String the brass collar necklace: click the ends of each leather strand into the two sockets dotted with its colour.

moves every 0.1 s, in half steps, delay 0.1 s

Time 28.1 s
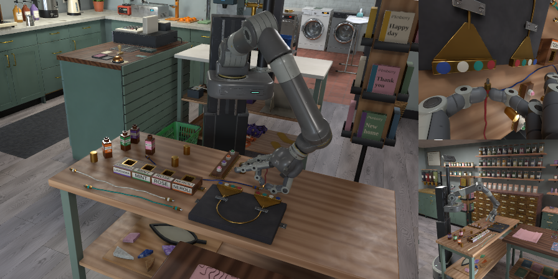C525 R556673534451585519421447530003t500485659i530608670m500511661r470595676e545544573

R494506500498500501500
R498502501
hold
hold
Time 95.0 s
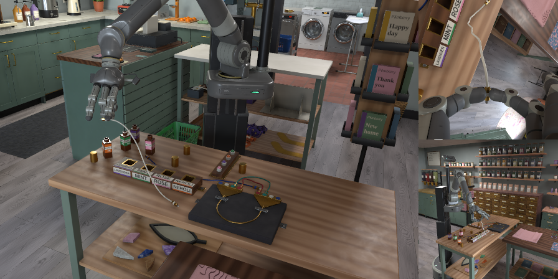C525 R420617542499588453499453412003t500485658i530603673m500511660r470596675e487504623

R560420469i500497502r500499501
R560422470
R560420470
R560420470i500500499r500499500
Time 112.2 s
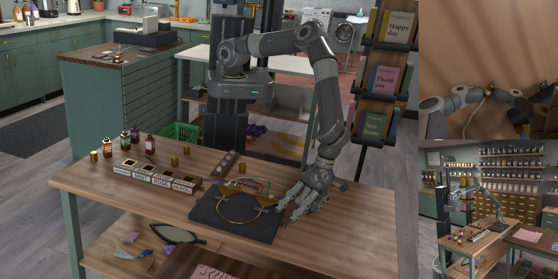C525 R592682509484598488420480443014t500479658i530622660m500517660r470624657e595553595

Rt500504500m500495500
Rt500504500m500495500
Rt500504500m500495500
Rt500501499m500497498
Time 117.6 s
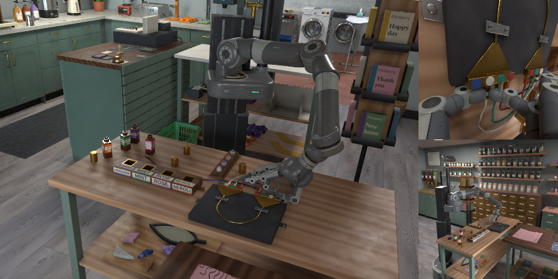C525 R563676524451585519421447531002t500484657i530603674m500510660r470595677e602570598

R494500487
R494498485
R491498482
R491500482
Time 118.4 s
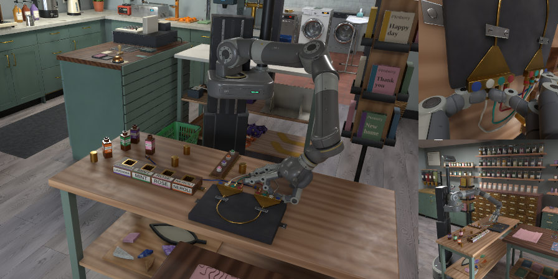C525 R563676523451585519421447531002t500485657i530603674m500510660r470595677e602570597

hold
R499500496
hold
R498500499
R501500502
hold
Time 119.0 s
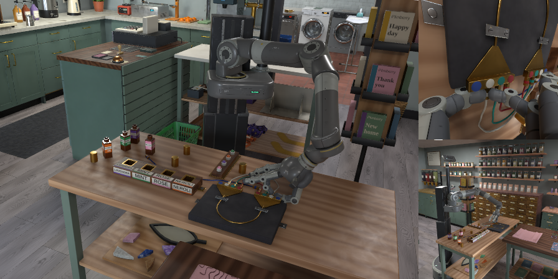C525 R563676523451585519421447531002t500485657i530603674m500510660r470595677e602570597

R499500498500500500500
R497500497
R498500499
hold
R498500499
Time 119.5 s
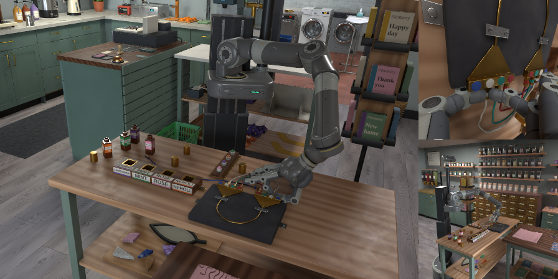C525 R563676524451585519421447531002t500485657i530603674m500510660r470595677e602570597

Ri500506496m500476483
Rt500507496i500503499m500488493
Rt500499500i500501500m500499500
Rt500498500i500499500m500501500
Rt500497500m500503500
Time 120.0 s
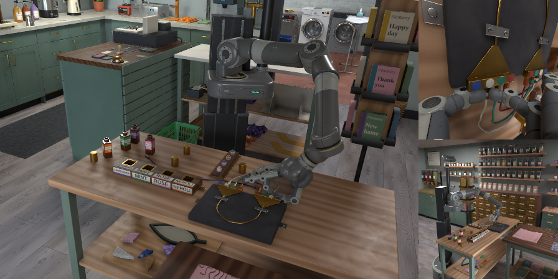C525 R563676524451585519421447531003t500484658i530604673m500510660r470595677e602570597

Rt500496500m500504500
Rt500494500i500509495m500508500r500510495
Rt500494500i500520487r500517491
Ri500518488m500504500r500522486
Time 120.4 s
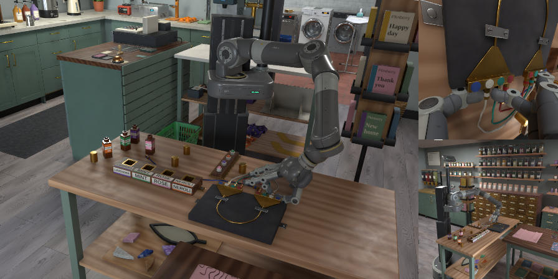C525 R563676523451585519421447531013t500480657i530600675m500516660r470599675e602570597

Rt500496501i500518486r500519487
Ri500510492r500511491
R501496498i500509492r500508493
R505488496t500497501m500502500
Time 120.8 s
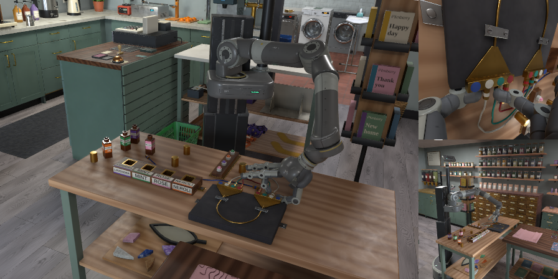C525 R563676523451585519421447531019t500476658i530621661m500518660r470620661e602570597

R509480495t500492501i500503497m500506500r500504497
R510474497t500492501m500506500
R497464505500498500500t500493500
R479450514500496500500
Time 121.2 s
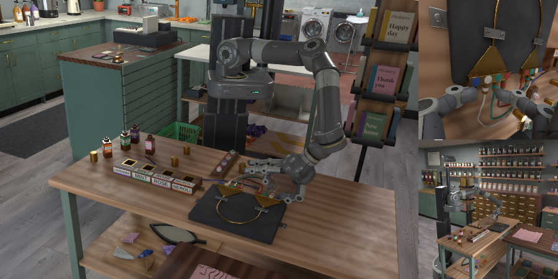C525 R564671523451585519421447531030t500470659i530624657m500523660r470625657e602568597

R454446530500494500500t500502499
R430452545500494500500t500505500
R413466554500492500500t500505500
R406480556501490502500
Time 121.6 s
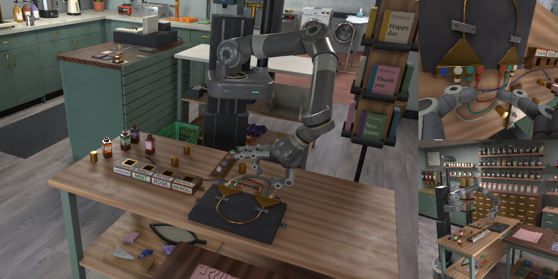C525 R553660530450585516419448527030t500471658i530624657m500524660r470625657e603556603

R402492559501490502500
R399498560501490502500
R397500561501490502500
R399500562501490502500
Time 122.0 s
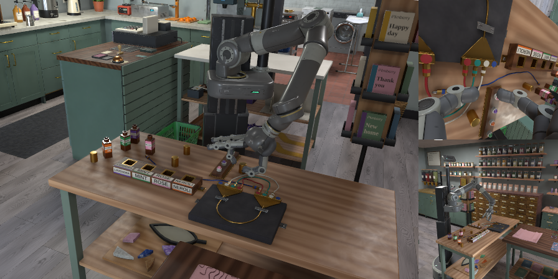C525 R531659543449585512417448521028t500473658i530624657m500524660r470625657e601544607

R399500562501490502500
R399498560500490500500
R399498560500490500500
R397500561500490500500
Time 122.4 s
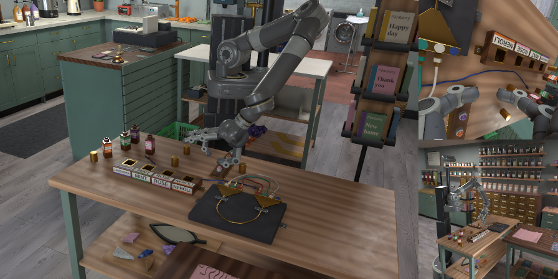C525 R508659556449585508416448514028t500473658i530624657m500524660r470625657e595536606

R397500561499490498500
R399500560500490492500
R408498555499492488500e385440470
R420498548498492486500e388448480
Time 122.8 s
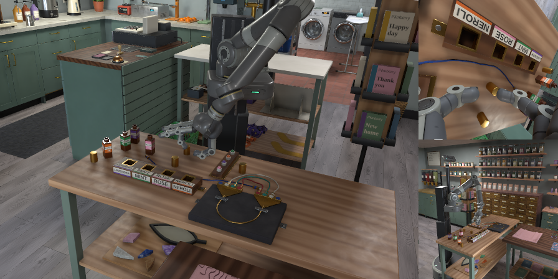C525 R486659569452588504413452507028t500473658i530624657m500524660r470625657e578525599

R429496541498492486500e385452489
R434498539499494488500e381454497
R434500539501494487500e380460503
R436500537500494485500e384466510
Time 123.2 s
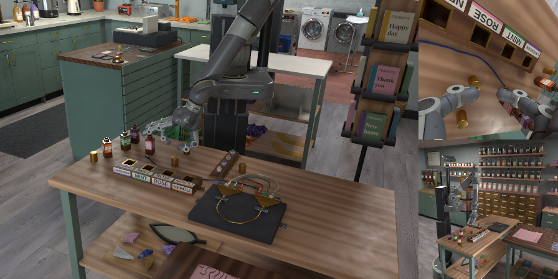C525 R470659578461592501408461503028t500473658i530624657m500524660r470625657e552514596

R439502534498494486500e390474515
R446510530499494488500e396484515
R450518529501496489500
R452520528501496489500
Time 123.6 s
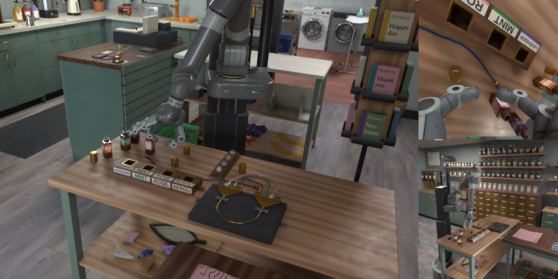C525 R458660585470595499405470499028t500473658i530624657m500524660r470625657e528508598

R454528528501496487500e405508510
R452540528500496485500e405522504
R454548528500496485500e408532499
R462540521499496490500e427528500
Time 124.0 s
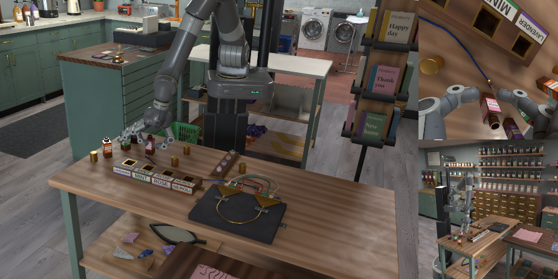C525 R447668592480598500402480495028t500473658i530624657m500524660r470625657e507511600

R477528513498496492500e449520504
R490514507499498496500e472510504
R497504503
hold
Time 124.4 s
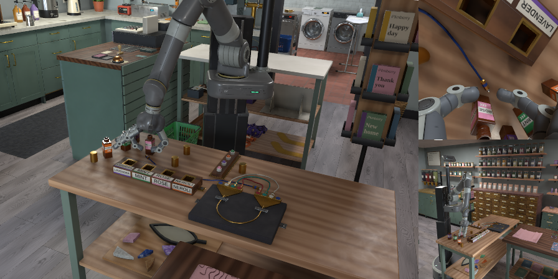C525 R443674594485599499401485493028t500473658i530624657m500524660r470625657e496516600

hold
R503514503
R505530505
R504536505
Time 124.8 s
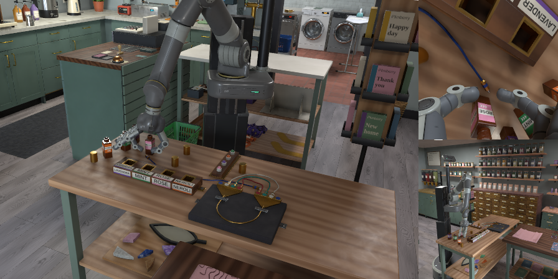C525 R443676594484599499401484493028t500473658i530624657m500524660r470625657e494516600

R501532502
R500522500
R500514500
hold
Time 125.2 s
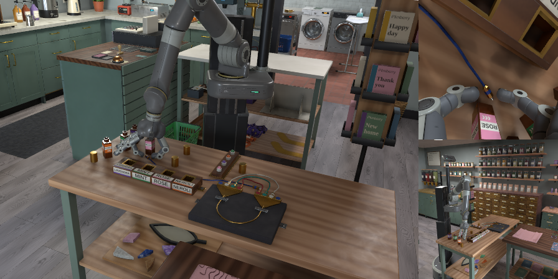C525 R443682595484599499401484493028t500473658i530624657m500524660r470625657e486520601

hold
Rt500502501m500496500
Rt500503501m500495500
Rm500495500
Rt500503500m500495500
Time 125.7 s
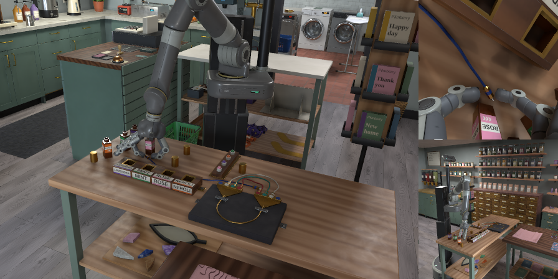C525 R444682595485599499401485493023t500475658i530624657m500521660r470625657e486520601

Rt500503500m500495500
Rt500503500m500495500
Rt500503501m500495500
Rt500504501m500495500
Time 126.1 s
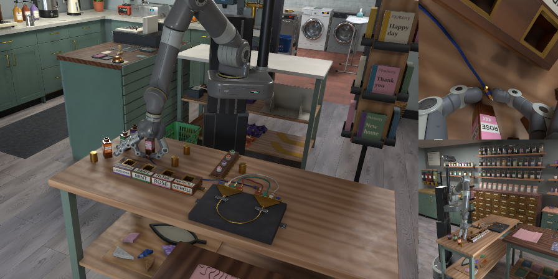C525 R443682595485599499401485493014t500478657i530624657m500515660r470625657e486520601

Rm500495500
Rt500504500m500495500
Rt500502499m500496498
Ri500497503m500496497r500498502
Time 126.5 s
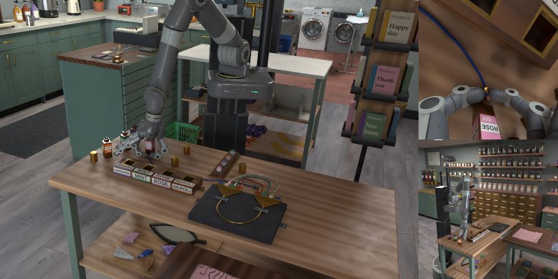C525 R443682595484599499401484493007t500481658i530624657m500511661r470625657e486520601

Rt500503498i500495504m500494496r500497503
R500494500t500504499i500494505m500494497r500496503
R500484500t500504498i500494505m500493497r500496503
R502474499t500505498i500495504r500497502
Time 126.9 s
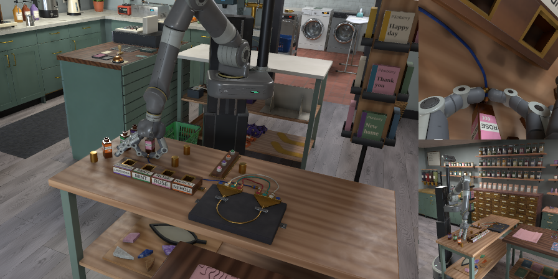C525 R443681595484599499401484493004t500482657i530619661m500509659r470621661e486520601

R501470502t500505498i500495504m500492496r500494504
R500466500t500506498i500496503m500491496r500494505
R500464500t500506497i500497502m500490495r500494504
R500478500t500507497i500497502m500489494r500496503
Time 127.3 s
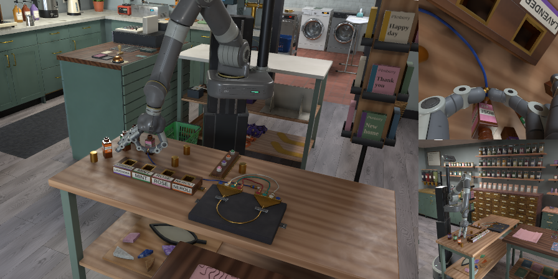C525 R443675595484599499401484493003t500483658i530614665m500509660r470616664e493516601

Rt500508496i500497502m500488493r500497502
R500500500
Rt500509495i500497502m500486492r500498502
hold
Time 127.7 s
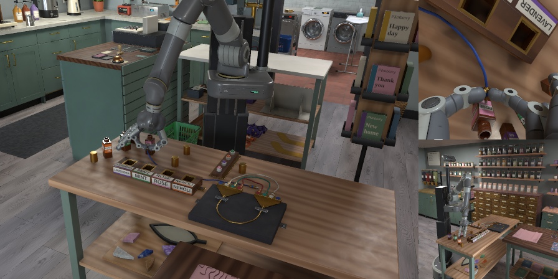C525 R443672595484599499401484493003t500483658i530611667m500510661r470611667e496514601

Rt500510495i500497502m500485491r500497502
Rm500484490r500499500
R500498500501500502500
R499496498499500504500t500510494i500497501m500482489r500498501
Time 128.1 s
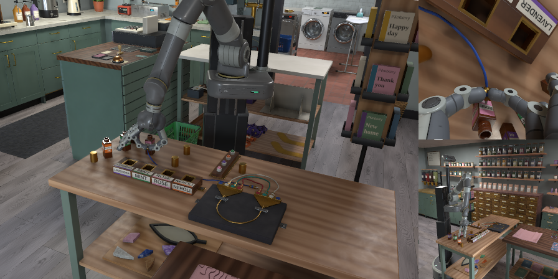C525 R443672595484599499401484493003t500484658i530608669m500509661r470609669e496514601

R499492496500500506500t500511493i500497502m500482488r500496502
R498490494500500508500
R502486491499498511500t500512493i500498501m500481487r500496502
R504480493500496508500
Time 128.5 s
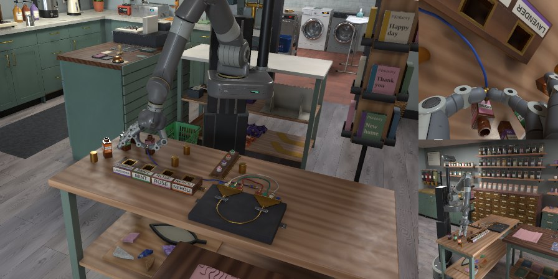C525 R443671594479598499402479493002t500484658i530606671m500509661r470605671e498513601

R505474495499496504500i500497501m500479486r500497502
R506466490501496502500t500513492i500498501m500479485
R506460490501494502500
R509454489501492502500t500514491i500497502m500477484r500497501
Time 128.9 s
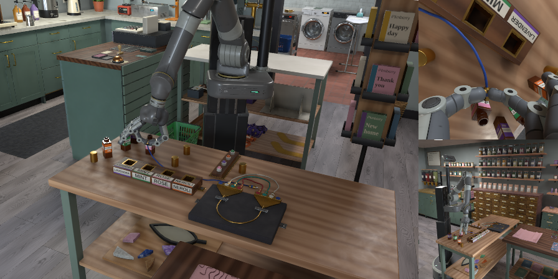C525 R444664592476597498404476490002t500484658i530603672m500509661r470603672e504510602

R511446488499490504500
R513438486498490509500t500515491i500497502m500476483r500497501
R513430486498490513500
R514426484499488513500t500516490i500497501m500475482r500498502
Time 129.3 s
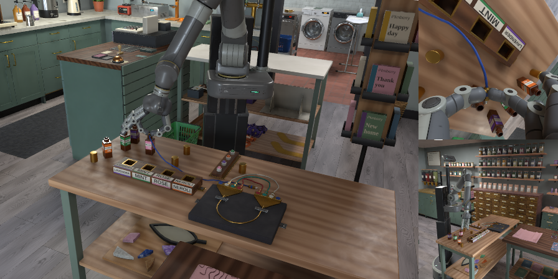C525 R446651589471596494406471483002t500484658i530600674m500509661r470599673e517503606

R514426484500488508500
R514428484500488506500i500497501m500474480r500497502
R512428484499488504500
R512428484501488502500
